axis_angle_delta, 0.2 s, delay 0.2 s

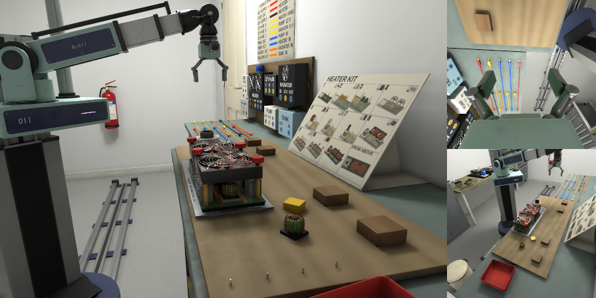R 443 461 254, 0 0 -100, -61 -80 0, 96. Base. Camera 1152 -447 276, -57 79 -24, 81 58 -3

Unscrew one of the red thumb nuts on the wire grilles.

position: 0.0 0.0 0.0
base: 9.1 -8.4 -0.1
